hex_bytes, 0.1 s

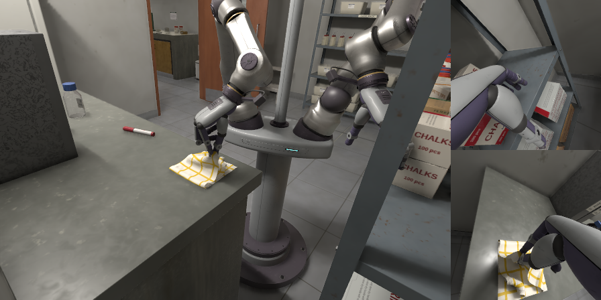R -27 341 614, 2 100 1, -95 2 -31, 0, tips 17 42 138, 23 55 138, 5 36 96, -11 28 70. L 347 283 524, 0 100 0, -23 0 97, 106, tips 17 12 136, 28 -115 137, 5 -116 138, -18 -116 134. Camera 1272, 2 48 88, 100 -3 0

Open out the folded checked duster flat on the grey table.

8588B47AE7F47FC715FF7800800800800800800800800800800800800800800800800800800000800800800800800800800800800800800800
